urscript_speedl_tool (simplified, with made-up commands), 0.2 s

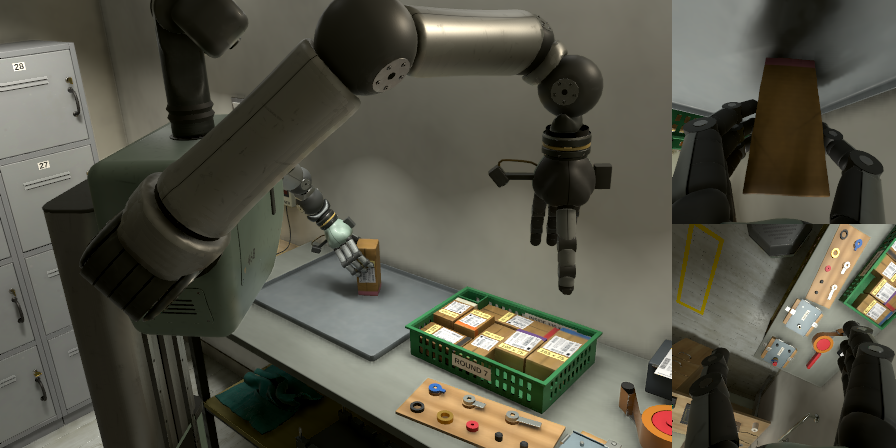R 280 392 803, 0 100 0, 18 0 98, 126, tips 0 -75 145, 23 74 147, 0 74 147, -23 74 147. L 27 773 1629, 61 79 -11, 20 -1 98, 62, tips 0 43 145, 23 -36 146, 0 -36 147, -23 -36 147. Base. Camera 869, -3 37 93, 100 7 0

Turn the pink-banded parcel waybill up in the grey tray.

right: speedl(in_tool([0.000, 0.000, 0.000, 0.00, 0.00, 0.00]), a=5)
right: rq_move(0)
right: set_thumb([0.000, 0.000, 0.000])
right: set_index([0.000, 0.000, 0.000])
right: set_middle([0.000, 0.000, 0.000])
right: set_ring([0.000, 0.000, 0.000])
left: speedl(in_tool([0.000, 0.000, 0.000, 0.00, 0.00, 0.00]), a=5)
left: rq_move(160)
left: set_thumb([0.000, 0.017, 0.003])
left: set_index([0.000, -0.005, 0.001])
left: set_middle([0.000, -0.009, 0.002])
left: set_ring([0.000, -0.009, 0.002])
set_base([0.000, 0.000, 0.00])
